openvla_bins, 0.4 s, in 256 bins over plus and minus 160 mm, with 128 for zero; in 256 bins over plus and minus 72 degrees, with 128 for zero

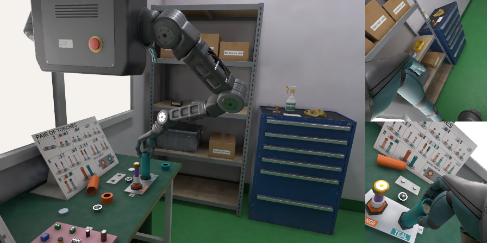R -181 167 1179, -4 97 23, -95 -11 30, 35, tips 15 21 124, 24 70 125, 6 71 125, -10 43 56. L -216 -378 1483, -5 97 23, -77 11 -63, 96, tips 15 12 123, 21 -106 124, 4 -106 125, -13 -107 122. Base. Camera 563, 4 -97 -22

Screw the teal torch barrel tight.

128 127 129 125 195 144 54 128 128 128 128 128 128 128 128 128 128 128 128 128 128 128 128 128 128 255 128 128 128 128 128 128 128 128 128 128 128 128 128 128 128
